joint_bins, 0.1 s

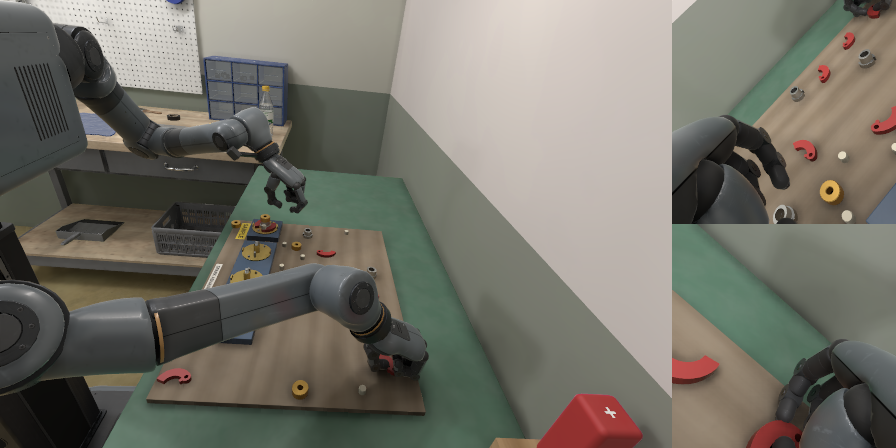R joints 42 26 -47 64 23 -50 43, 724 -150 10, 3 0 -100, 100 4 3, 3, tips 17 31 107, 25 57 109, 6 44 72, -13 40 64. L joints -1 42 -16 128 30 -73 20, 501 233 108, 0 0 -100, -96 29 0, 12, tips 17 -26 107, 26 -66 109, 6 -44 74, -13 -41 66. Torso joints 743. Base. Camera 558 -513 512, 8 86 -51, 99 -4 10

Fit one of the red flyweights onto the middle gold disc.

128 129 129 131 128 126 128 0 128 128 128 128 128 128 128 128 127 128 128 127 128 128 128 128 128 128 128 33 128 128 128 128 128 128 128 128 128 128 128 128 128 128 128 128
